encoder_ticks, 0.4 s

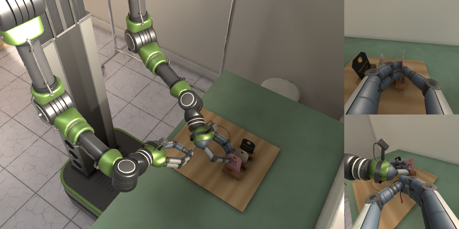R joints 9 -5 97 75 -100 13, 511 -68 960, 61 72 -34, 76 -64 0, 0, tips 0 -3 144, 12 4 146, -12 3 146. L joints -20 -4 89 58 -25 42, 619 27 910, 93 0 -38, 0 -100 -1, 0, tips 0 7 144, 12 -6 146, -12 -6 146. Torso joints 696. Base. Camera 786 -572 1865, -35 52 -78, 82 58 1
2146,1996,3150,2902,905,2192,0,0,-3,144,12,4,146,-12,3,146,1816,2008,3059,2712,1766,2523,0,0,7,144,12,-6,146,-12,-6,146,696,0,0,2048

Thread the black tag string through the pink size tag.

2146,1997,3149,2902,905,2192,0,0,7,139,12,-4,142,-12,-4,142,1786,1925,3199,2444,1665,2666,0,0,-3,139,12,2,142,-12,3,142,696,0,0,2048
